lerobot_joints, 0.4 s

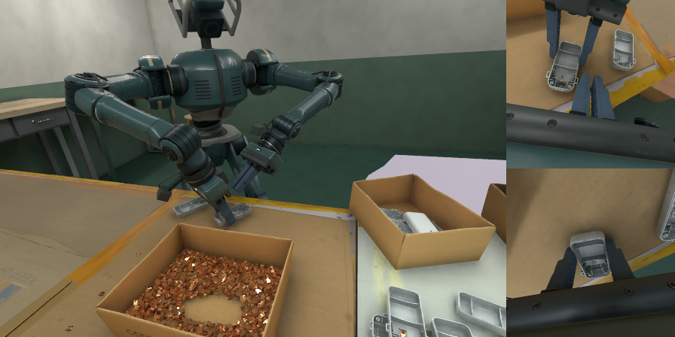R joints 93 34 -111 74 -64 62 111, 551 -159 16, -2 33 -94, -99 -16 -4, 40. L joints 82 21 -99 87 -73 27 -30, 501 -101 53, 13 -79 -60, -99 -17 1, 5. Torso joints 265. Camera 1033 -291 362, -83 37 -42, 43 90 -7
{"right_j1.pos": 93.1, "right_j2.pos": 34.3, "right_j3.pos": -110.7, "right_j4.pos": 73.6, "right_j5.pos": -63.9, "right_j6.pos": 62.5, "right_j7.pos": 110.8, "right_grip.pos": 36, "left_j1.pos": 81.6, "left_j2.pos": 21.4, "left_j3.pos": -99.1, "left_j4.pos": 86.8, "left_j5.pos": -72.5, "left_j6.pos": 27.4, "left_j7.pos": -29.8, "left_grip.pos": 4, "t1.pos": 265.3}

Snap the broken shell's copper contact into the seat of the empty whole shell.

{"right_j1.pos": 91.3, "right_j2.pos": 33.8, "right_j3.pos": -111.8, "right_j4.pos": 73.1, "right_j5.pos": -64.4, "right_j6.pos": 62.1, "right_j7.pos": 110.5, "right_grip.pos": 1, "left_j1.pos": 79.9, "left_j2.pos": 19.2, "left_j3.pos": -96.7, "left_j4.pos": 81.5, "left_j5.pos": -70.1, "left_j6.pos": 30.0, "left_j7.pos": -34.2, "left_grip.pos": 0, "t1.pos": 264.1}
